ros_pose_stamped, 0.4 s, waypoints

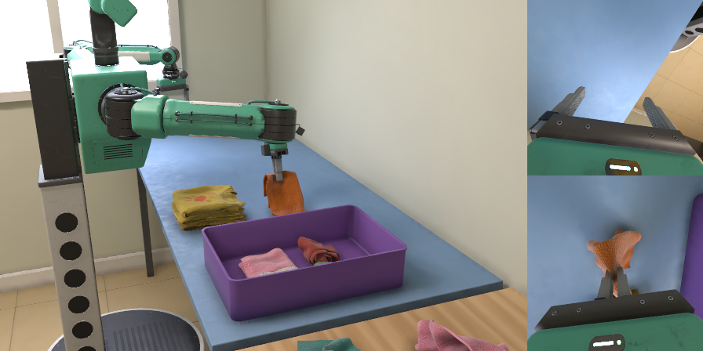R 551 -124 109, 0 -28 -96, 0 -96 28, 8. L 329 509 233, 0 0 -100, -97 -24 0, 110. Base. Camera -58 -1732 740, 31 89 -34, 94 -33 -2
right_pose: {position: {x: 0.5515, y: -0.1235, z: 0.1090}, orientation: {x: 0.990, y: -0.002, z: 0.002, w: 0.141}}
right_gripper: {position: 0.0082}
left_pose: {position: {x: 0.3288, y: 0.5086, z: 0.2332}, orientation: {x: 0.786, y: -0.618, z: -0.001, w: 0.001}}
left_gripper: {position: 0.1096}
base: {forward: 0.0000, left: 0.0000, turn_left: 0.000}

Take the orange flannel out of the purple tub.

right_pose: {position: {x: 0.5516, y: -0.1216, z: 0.1086}, orientation: {x: 0.995, y: -0.002, z: 0.001, w: 0.098}}
right_gripper: {position: 0.0042}
base: {forward: 0.0000, left: -0.0001, turn_left: 0.000}
